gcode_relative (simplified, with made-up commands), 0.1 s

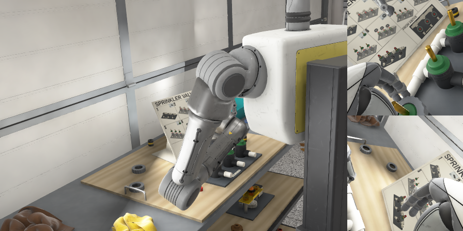R 606 -161 200, 0 0 -100, 55 84 0, 76, tips 11 5 134, 26 97 136, 7 97 136, -11 43 71. L 468 -7 93, -1 -1 -100, -98 17 1, 61, tips 12 -13 134, 26 -89 135, 7 -89 135, -11 -43 71. Base. Camera -700 833 741, 83 -47 -30, -52 -85 -7

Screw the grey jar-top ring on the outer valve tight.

T1 G91 G1 X0.0 Y-0.3 Z-0.1 A0.0 B0.0 C0.0 S76.0
T2 G91 G1 X0.0 Y0.0 Z0.0 A0.0 B-0.1 C4.8 S60.7
